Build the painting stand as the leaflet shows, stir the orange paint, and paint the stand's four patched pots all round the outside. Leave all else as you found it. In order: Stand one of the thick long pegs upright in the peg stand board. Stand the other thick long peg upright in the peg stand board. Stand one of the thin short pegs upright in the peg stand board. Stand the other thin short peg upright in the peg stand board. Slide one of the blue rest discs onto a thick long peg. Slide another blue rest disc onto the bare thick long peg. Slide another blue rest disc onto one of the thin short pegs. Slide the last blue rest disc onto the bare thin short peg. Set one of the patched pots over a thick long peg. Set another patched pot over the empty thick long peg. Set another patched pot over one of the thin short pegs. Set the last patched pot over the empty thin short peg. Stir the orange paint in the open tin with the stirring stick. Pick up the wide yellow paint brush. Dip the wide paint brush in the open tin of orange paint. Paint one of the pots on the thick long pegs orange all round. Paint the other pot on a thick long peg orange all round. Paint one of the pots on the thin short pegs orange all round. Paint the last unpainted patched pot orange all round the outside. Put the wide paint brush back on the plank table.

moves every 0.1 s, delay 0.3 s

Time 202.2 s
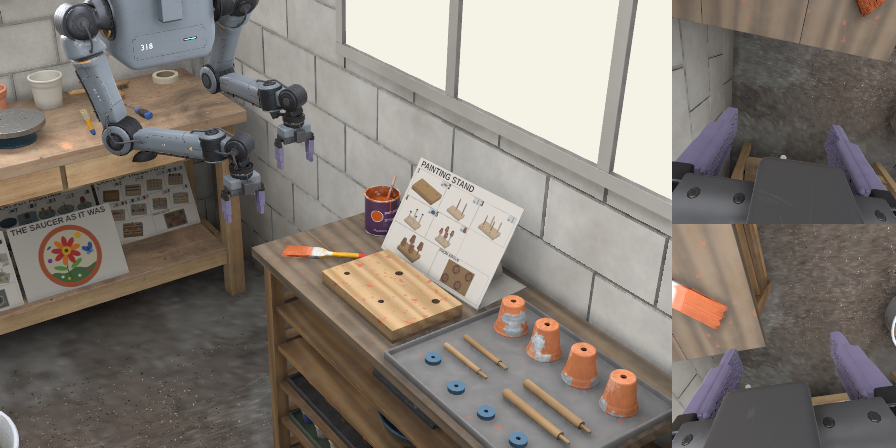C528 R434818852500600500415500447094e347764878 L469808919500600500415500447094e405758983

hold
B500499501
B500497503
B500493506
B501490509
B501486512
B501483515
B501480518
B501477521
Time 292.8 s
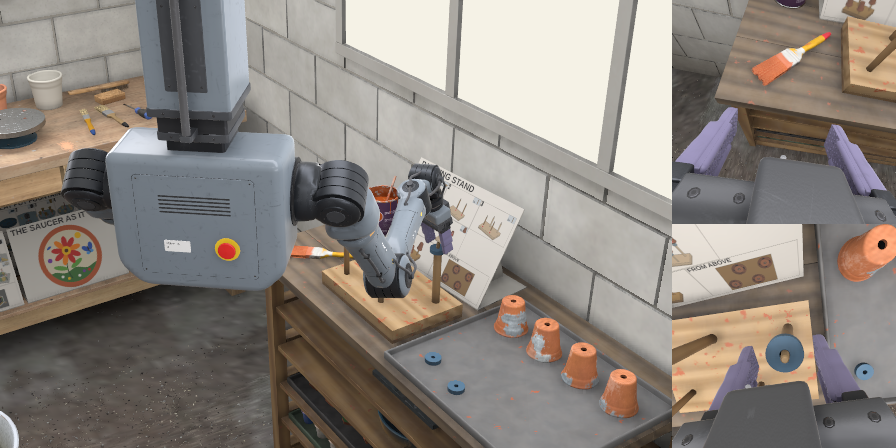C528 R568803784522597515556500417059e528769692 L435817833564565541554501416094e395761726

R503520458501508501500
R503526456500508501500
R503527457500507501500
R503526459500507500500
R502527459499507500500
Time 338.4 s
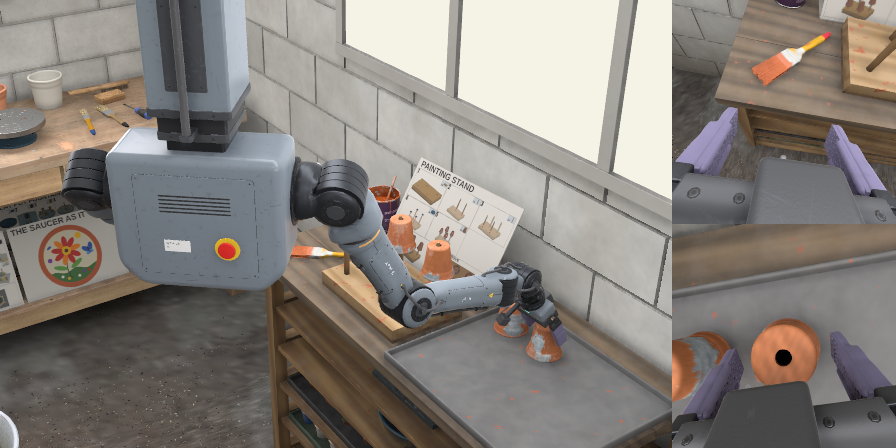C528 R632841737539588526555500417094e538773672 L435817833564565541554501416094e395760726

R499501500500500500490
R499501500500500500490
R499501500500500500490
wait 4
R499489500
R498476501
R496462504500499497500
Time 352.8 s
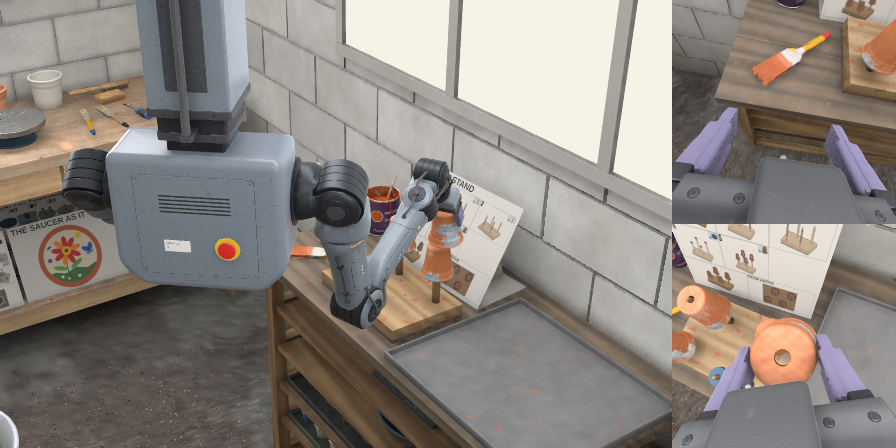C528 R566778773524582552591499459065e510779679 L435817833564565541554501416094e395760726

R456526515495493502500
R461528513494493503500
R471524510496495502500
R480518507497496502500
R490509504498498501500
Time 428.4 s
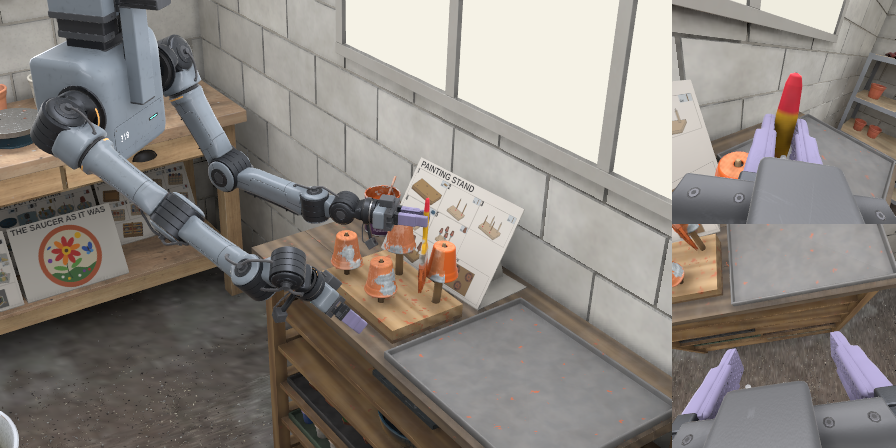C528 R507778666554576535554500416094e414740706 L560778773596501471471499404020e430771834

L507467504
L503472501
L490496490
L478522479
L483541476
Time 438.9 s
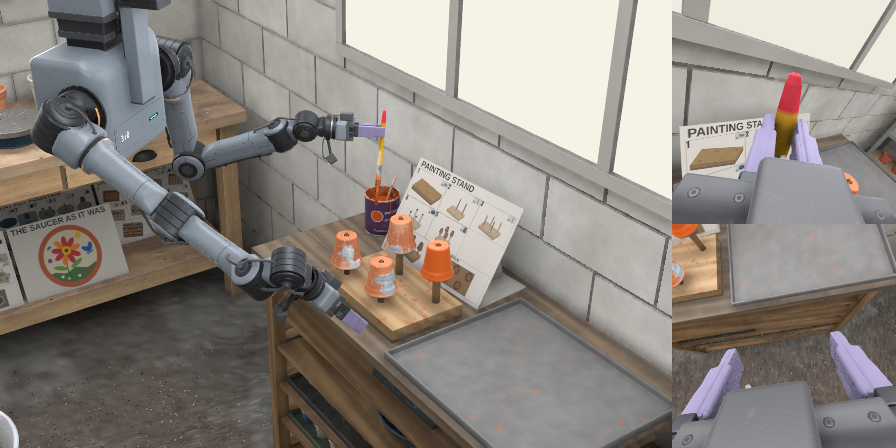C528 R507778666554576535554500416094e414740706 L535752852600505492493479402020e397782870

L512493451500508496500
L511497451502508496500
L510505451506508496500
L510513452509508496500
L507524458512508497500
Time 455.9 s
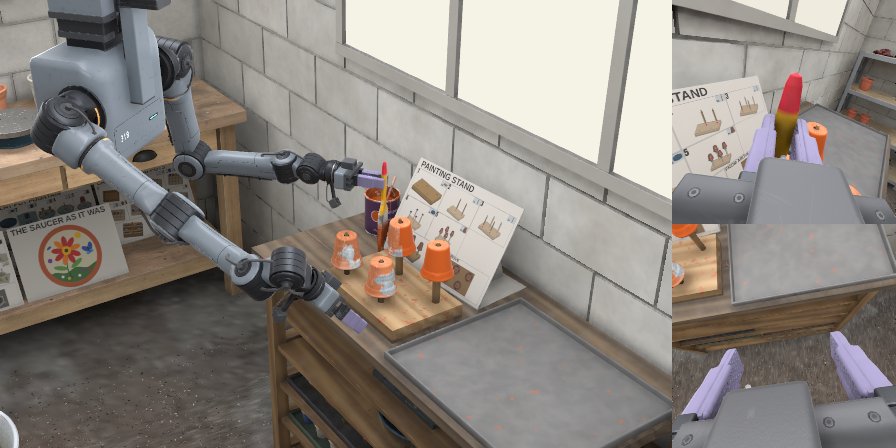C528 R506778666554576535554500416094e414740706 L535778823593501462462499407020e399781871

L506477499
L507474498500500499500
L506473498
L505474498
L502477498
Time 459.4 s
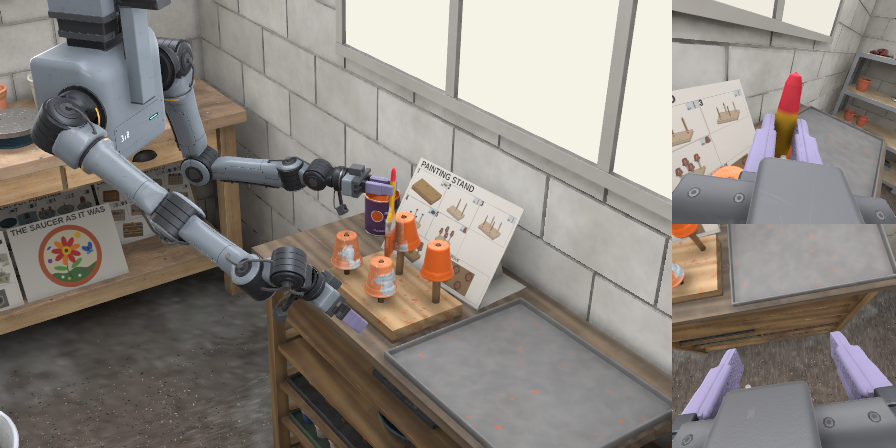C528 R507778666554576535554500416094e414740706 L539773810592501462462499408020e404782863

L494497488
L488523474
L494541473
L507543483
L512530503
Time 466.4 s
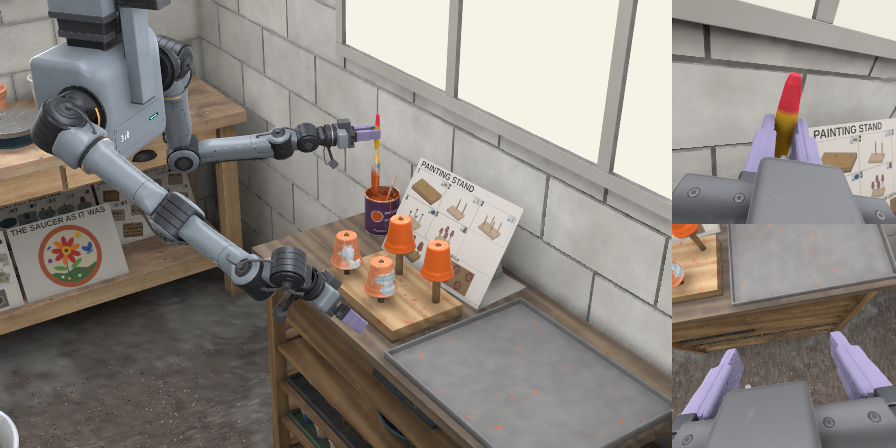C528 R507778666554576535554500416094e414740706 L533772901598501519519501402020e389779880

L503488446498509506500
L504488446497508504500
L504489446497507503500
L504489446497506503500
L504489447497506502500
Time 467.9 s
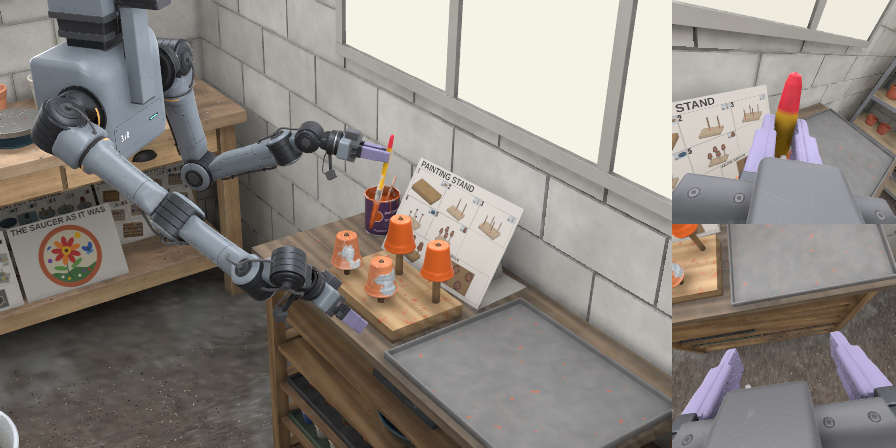C528 R507778666554576535554500416094e414740706 L536754814596516479480489403020e406782854

L499506447499505494500
L497512448500505494500
L495519451502504494500
L491529458505504495500
L489537467507504495500
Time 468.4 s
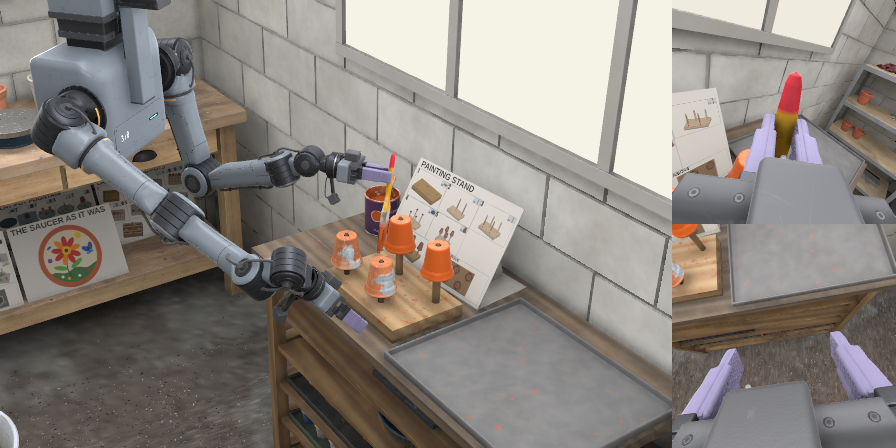C528 R507778666554576535554500416094e414740706 L536755783595505470471488405020e409780840

L492545480505503497500
L496550491502502499500
L498548498501501500500
L499541504
L498526516
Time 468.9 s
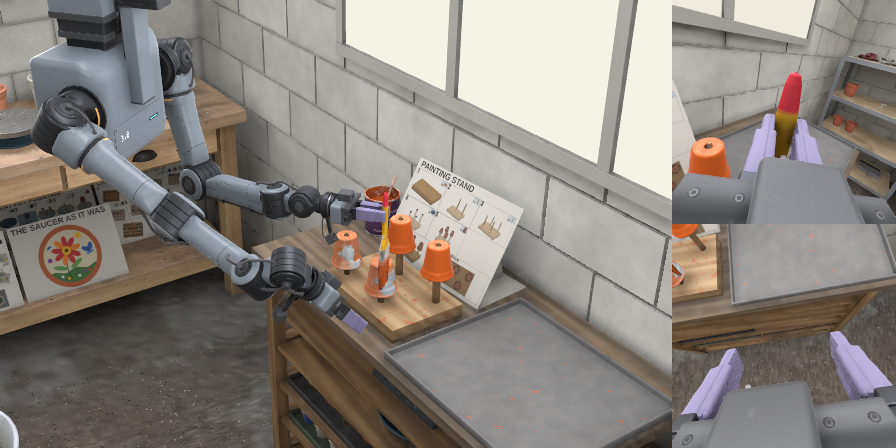C528 R507778666554576535554500416094e414740706 L532772763593499464464499407020e408780835

L498511526
L498493520
L500477510
L500470505
L500469507
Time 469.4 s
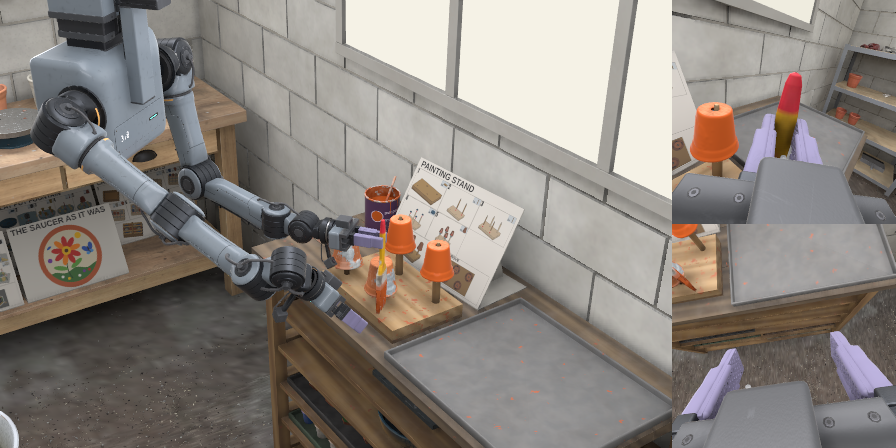C528 R507778666554576535554500416094e414740706 L531790768593499463463499407020e406781840

L500468507
L501472503
L505497489
L509525477
L512540480
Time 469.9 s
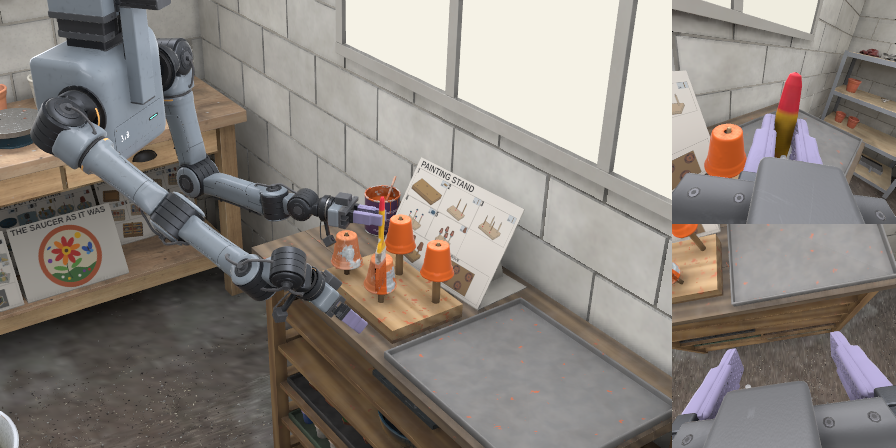C528 R507778666554576535554500416094e414740706 L530775773593499463463499407020e405782843

L512542494
L502530510501500500500
L492514519
L492495514
L497478506
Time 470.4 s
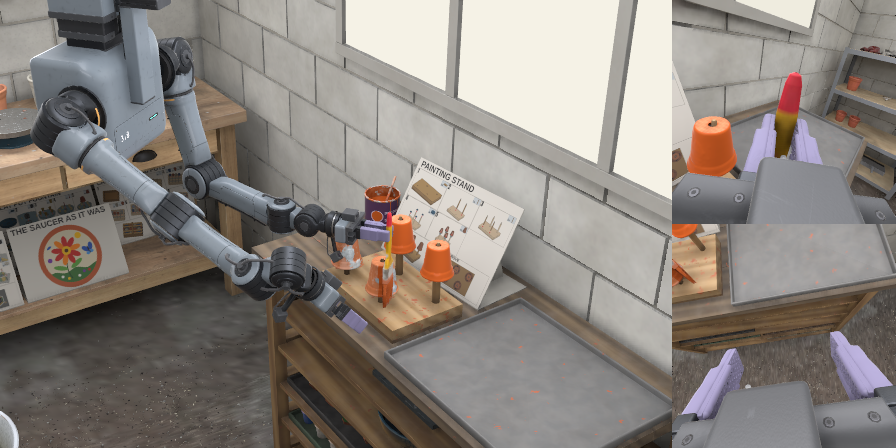C528 R507778666554576535554500416094e414740706 L535787766593499463463500407020e410779837

L499469504
L497468506
L496469507
L499473504
L509494496
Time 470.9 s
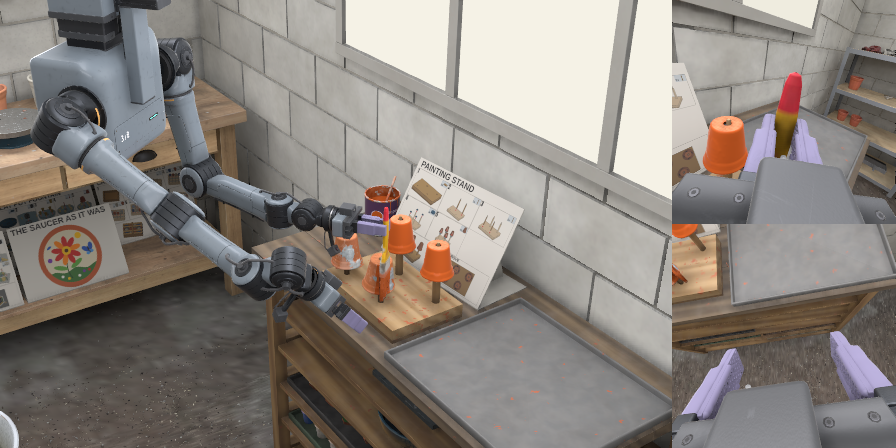C528 R507778666554576535554500416094e414740706 L533782772593499463463500407020e407781842

L518516489
L521528494
L520530506
L517529518
L514524523
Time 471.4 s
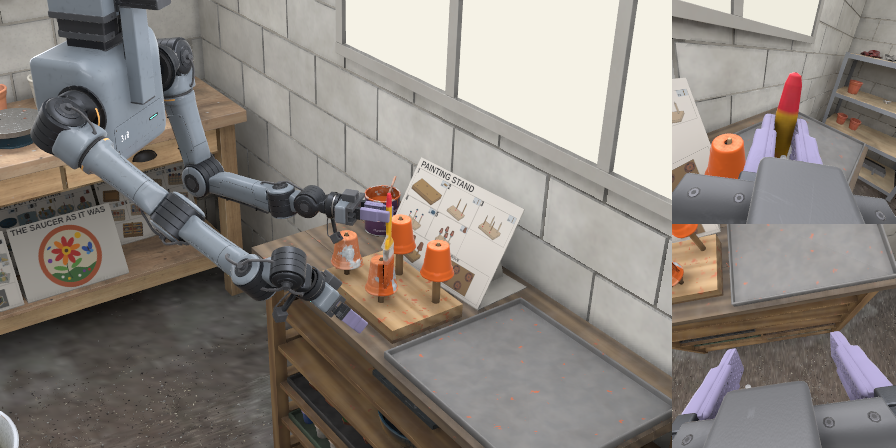C528 R507778666554576535554500416094e414740706 L536776771593499464464500407020e410780841

L508514516
hold
hold
L500500500
hold
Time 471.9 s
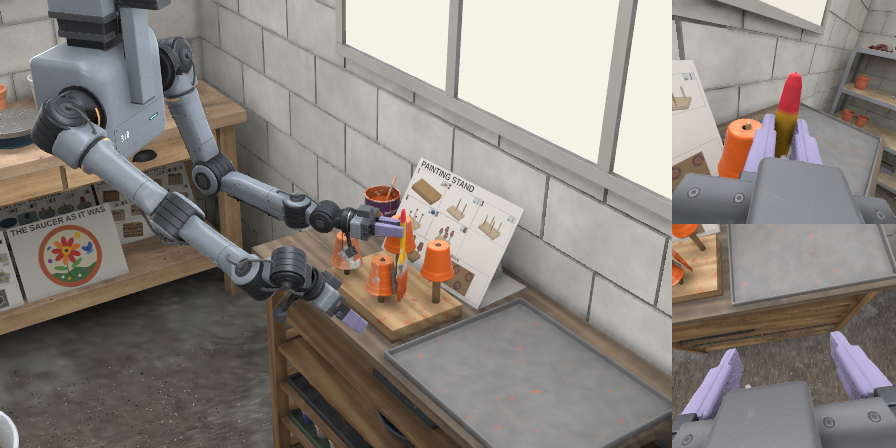C528 R507778666554576535554500416094e414740706 L545789779593499463463500407020e416779844

hold
hold
hold
hold
hold
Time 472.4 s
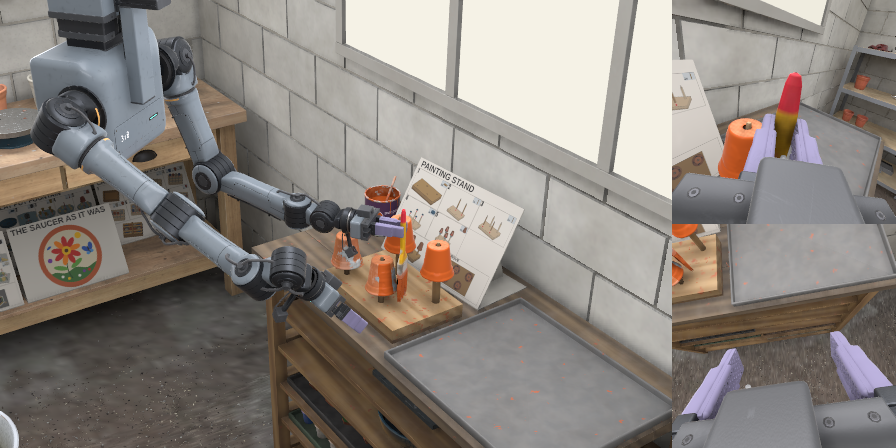C528 R507778666554576535554500416094e414740706 L545789779593499463463500407020e416779844

hold
hold
L488505504
L479508508
L483499506
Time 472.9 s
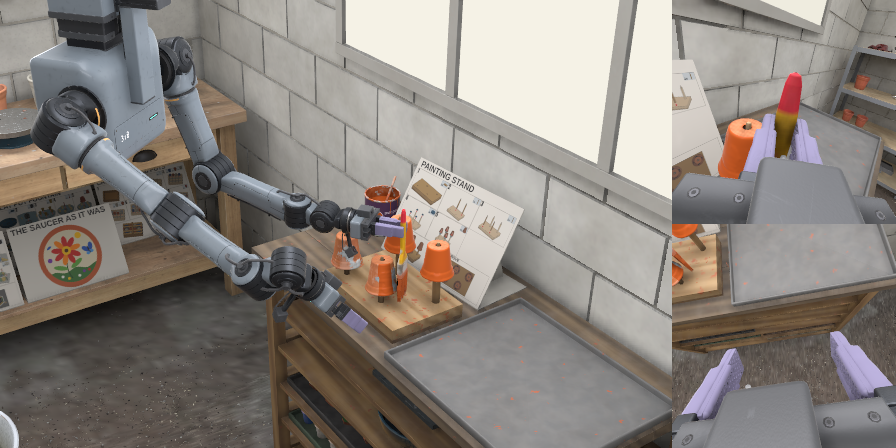C528 R507778666554576535554500416094e414740706 L545789779593499463463500407020e416779844

L495485502499500500500
L498478501
L495477502e497501508
L494476502
L496475502
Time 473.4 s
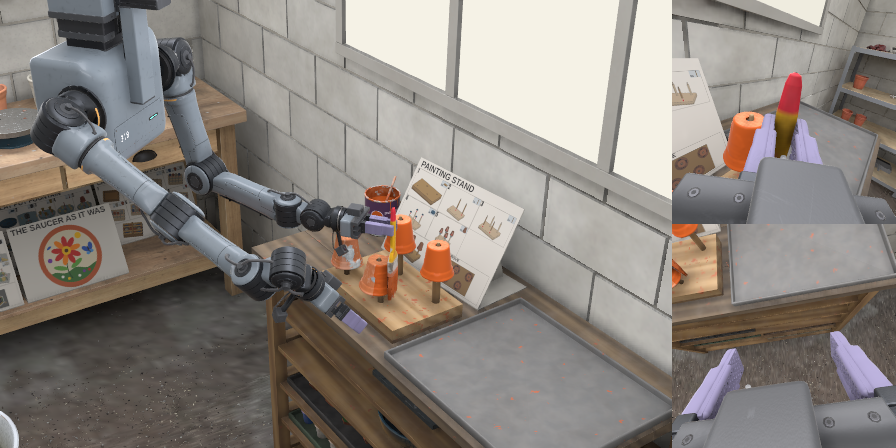C528 R507778666554576535554500416094e414740706 L538788781593499463463500407020e410781847

L496475502
L498478503
L511495507
L525514512
L526524516
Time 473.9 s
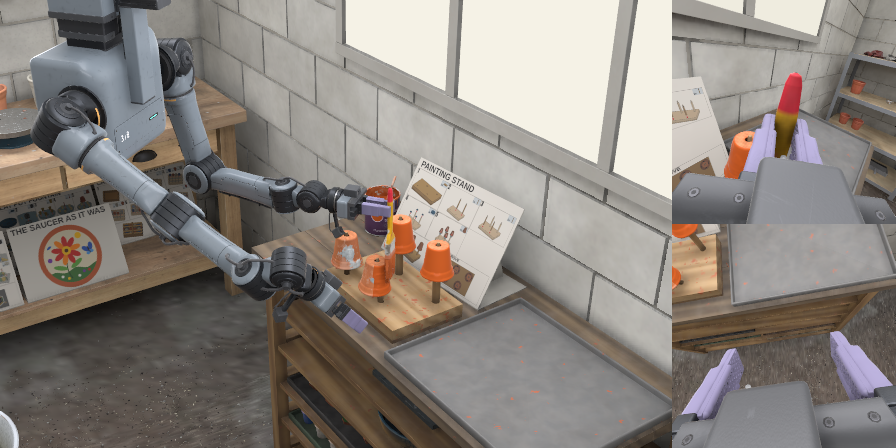C528 R507778666554576535554500416094e414740706 L536774782593499463463500407020e408781850

L519528519
L509531523
L499529523
L487521509
L479510494
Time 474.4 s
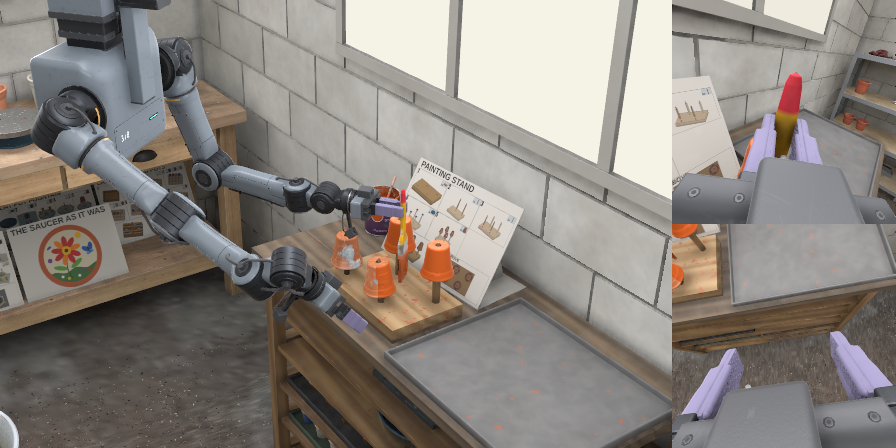C528 R507778666554576535554500416094e414740706 L546781789593499464463500407020e415780852

L484493490
L493478495
L497469498
L495468497
L494469496
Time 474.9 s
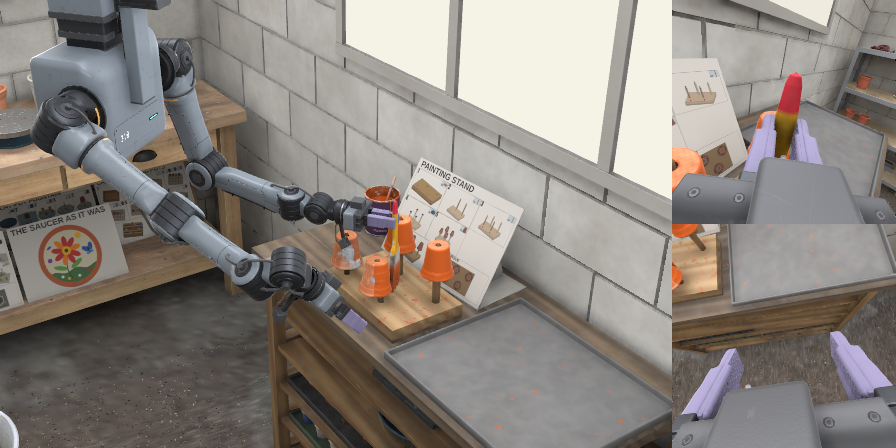C528 R506778666554576535554500416094e414740706 L540789792593499464464500407020e409781855

L497474499
L509497508
L520523518
L515539521
L501543515
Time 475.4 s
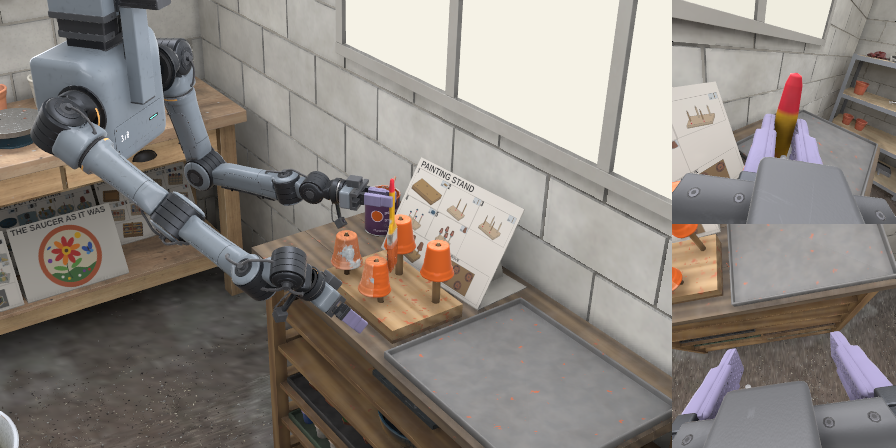C528 R507778666554576535554500416094e414740706 L538773791593499464464500407020e408782855

L490532500
L487513487
L491493487
L495478493
L497470496
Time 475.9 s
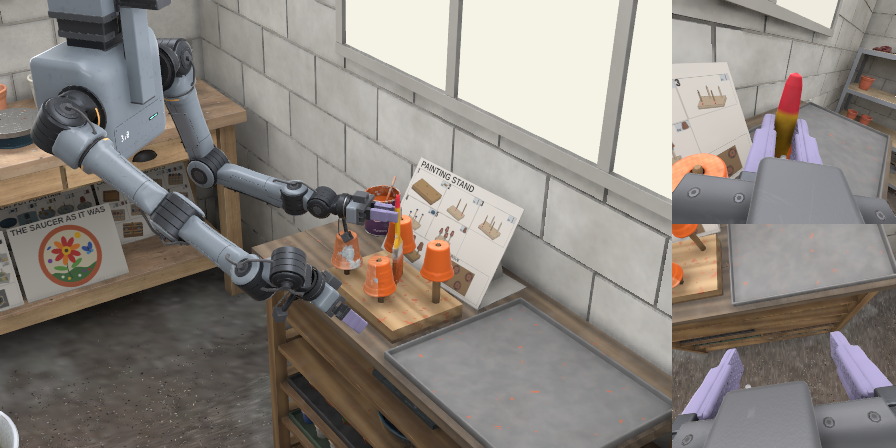C528 R507778666554576535554500416094e414740706 L541790798593499463463500407020e410781858

L496468495
L496468495
L498473498
L505498511
L510525523
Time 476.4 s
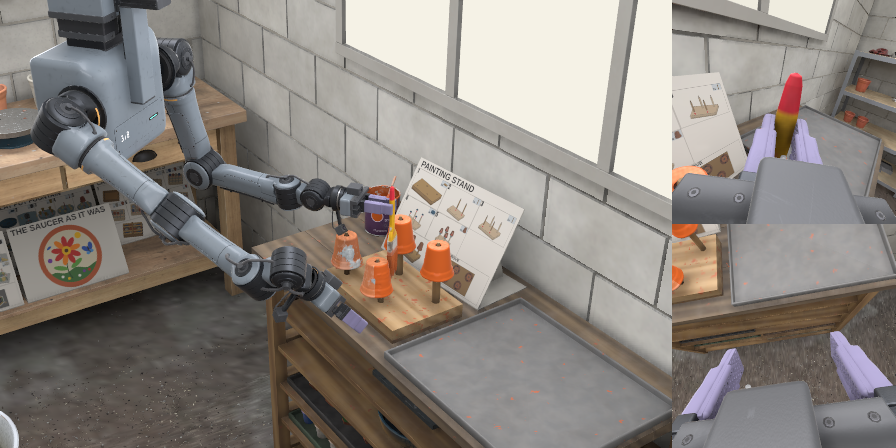C528 R507778666554576535554500416094e414740706 L538779793593499464464500407020e407782856

L501540524
L491541518
L490527509
L497509502
hold
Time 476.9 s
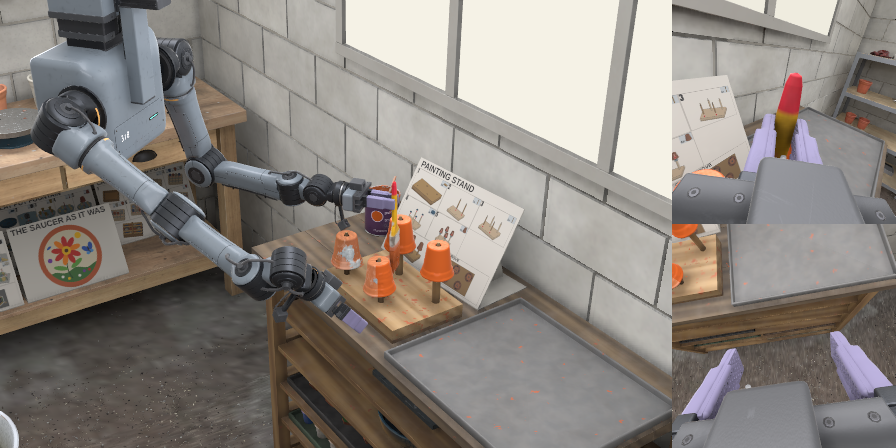C528 R507778666554576535554500416094e414740706 L539782800593499463463500407020e407781860

hold
hold
L500499500
hold
hold
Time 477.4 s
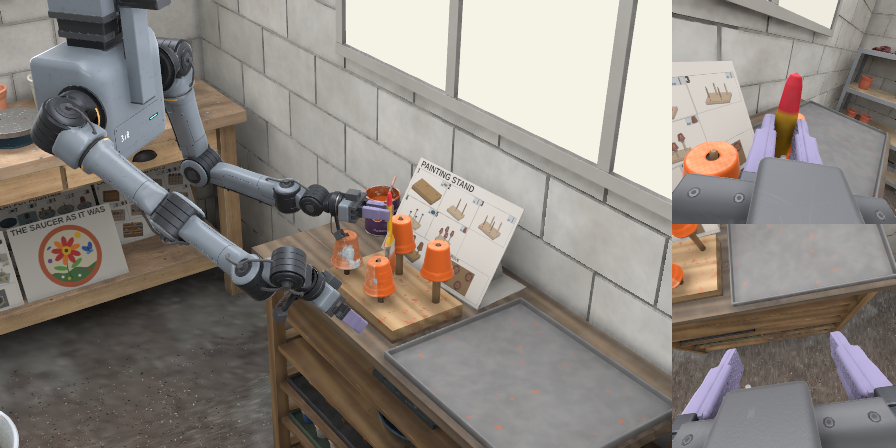C528 R507778666554576535554500416094e414740706 L537789802593499463463500407020e405782862

hold
hold
hold
hold
hold
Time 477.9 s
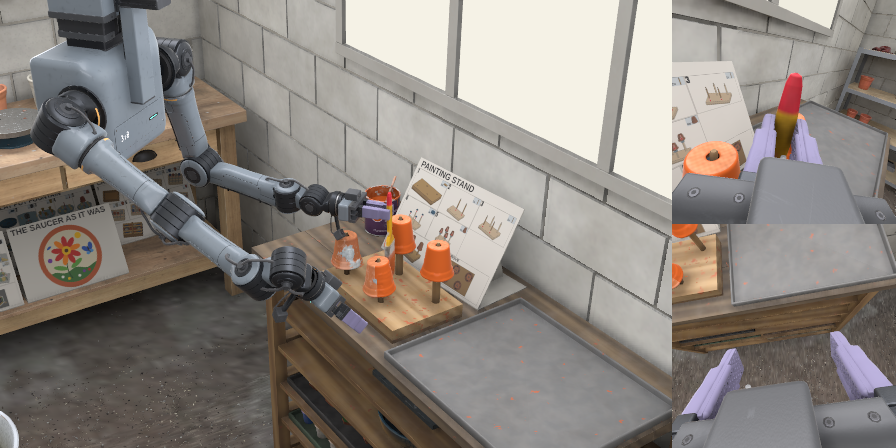C528 R507778666554576535554500416094e414740706 L537789802593499463463500407020e405782862

hold
hold
hold
hold
hold
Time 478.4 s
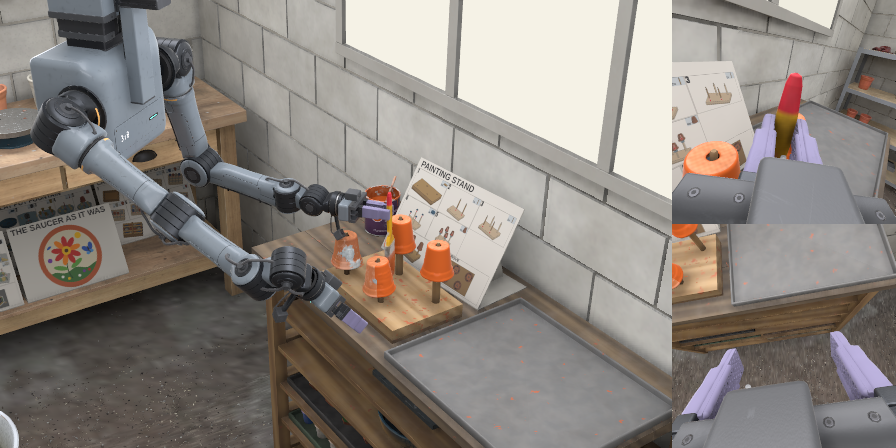C528 R507778666554576535554500416094e414740706 L537789802593499463463500407020e405782862

hold
hold
hold
hold
hold
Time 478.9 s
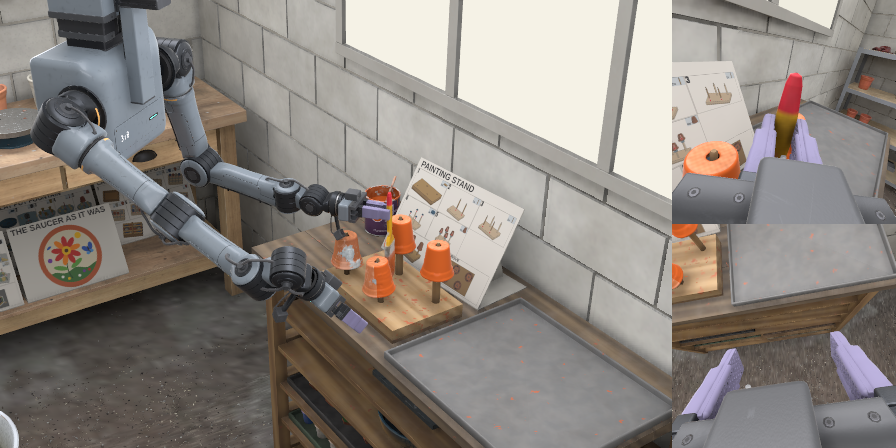C528 R507778666554576535554500416094e414740706 L537789802593499463463500407020e405782862

hold
hold
L497504490
L495505481
L496492484
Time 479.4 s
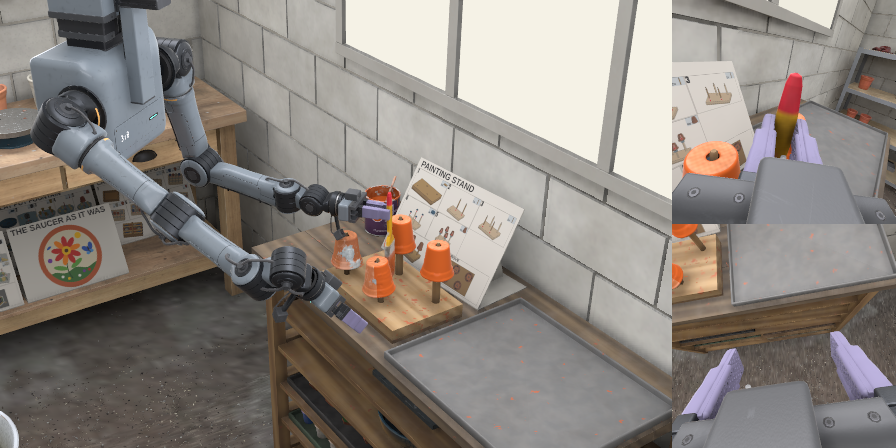C528 R507778666554576535554500416094e414740706 L537789802593499463463500407020e405782862

L498477493
L499470496
L498469494
L498468493
L499469496
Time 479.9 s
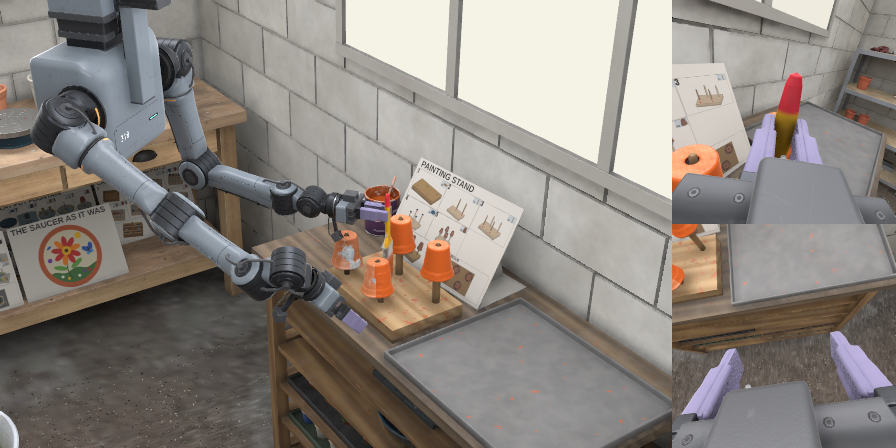C528 R507778666554576535554500416094e414740706 L535785797593499464464500407020e404782858

L502472504
L504473513
L504466521498501499500
L503459526496501498500
L500458530494499497500
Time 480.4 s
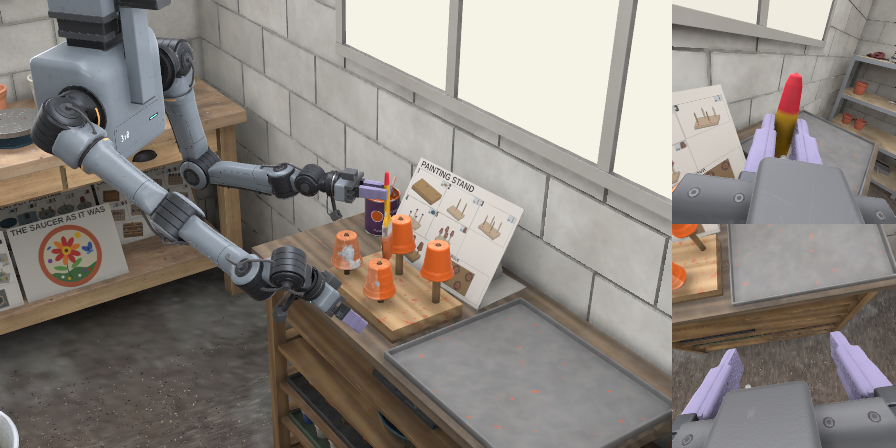C528 R507778666554576535554500416094e414740706 L535769795593499464464500407020e405782858

L497462535494498496500
L495473542495496497500
L496484550497493499500
L497494553498492499500
L498500554499492499500
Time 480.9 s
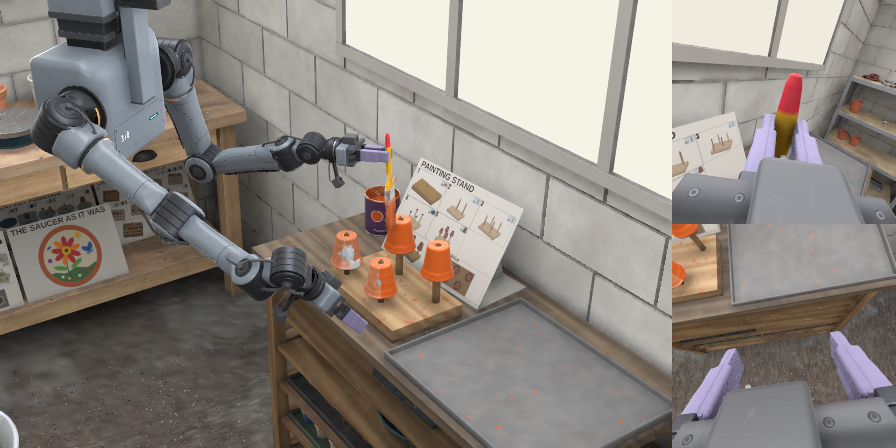C528 R507778666554576535554500416094e414740706 L536748810593493464464494407020e407781867

L498506554500491500500
L498509553501491501500
L499512553501490501500
L499514553501490501500
L498517552501490501500
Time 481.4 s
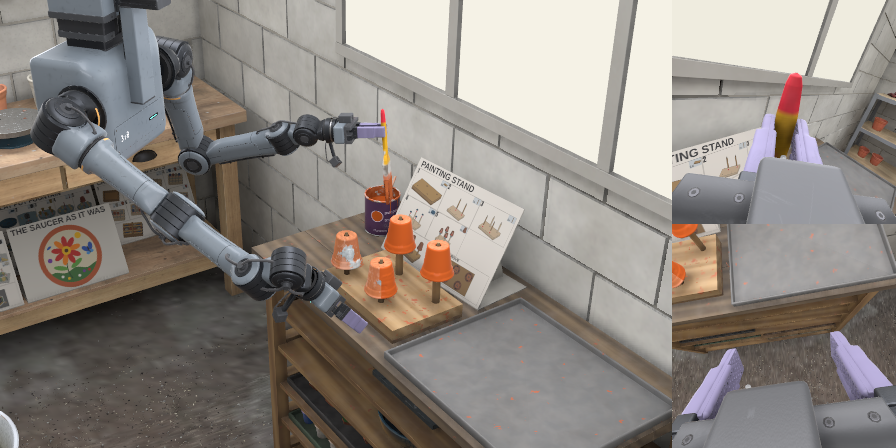C528 R507778666554576535554500416094e414740706 L534745840597491479478491403020e399779878

L498518552502490501500
L499520551502490502500e491496511
L499521551502490502500e492496510
L498522550503490502500
L498524549503491502500
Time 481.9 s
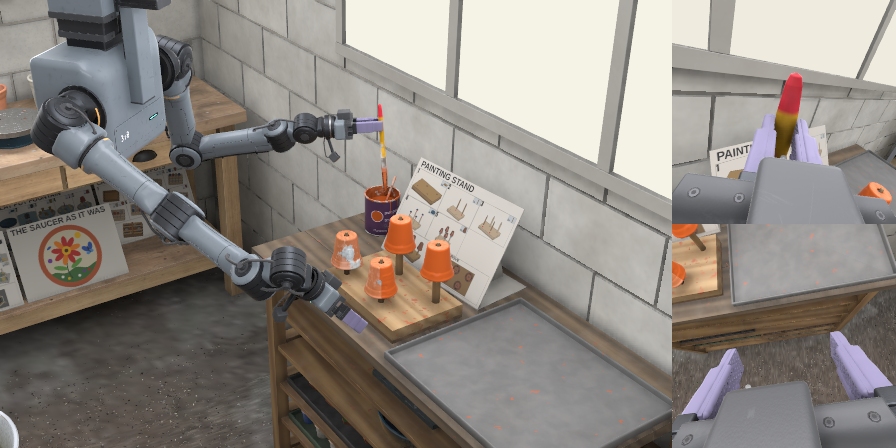C528 R507778666554576535554500416094e414740706 L534754869600493497496493400020e392778884

L498526547502491503500
L497527542502491503500
L498531526501494502500
L499535511500497501500
L500536503
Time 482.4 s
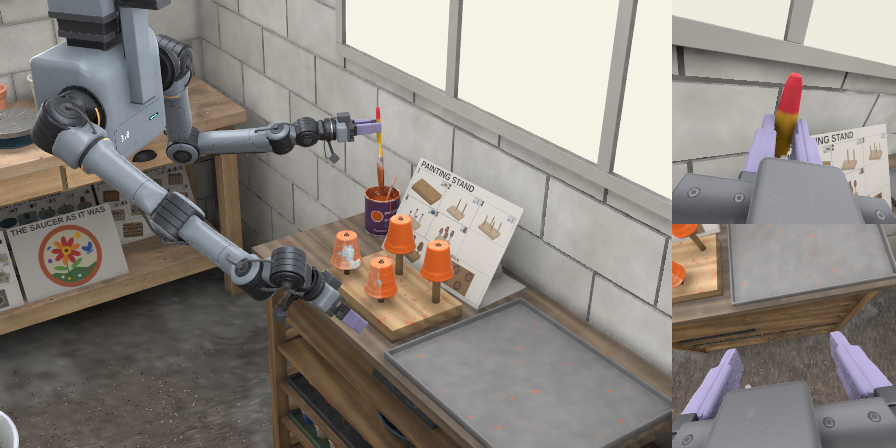C528 R507778666554576535554500416094e414740706 L533767896599497514514498401020e389776888

L500535501
L500532499
L499526499
L500514500
L500504500
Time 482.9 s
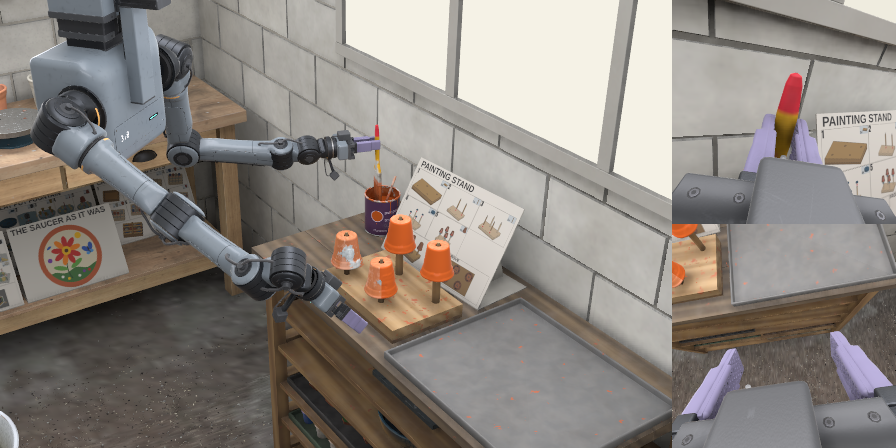C528 R507778666554576535554500416094e414740706 L533785904598499520520500402020e390777885

hold
hold
hold
hold
hold
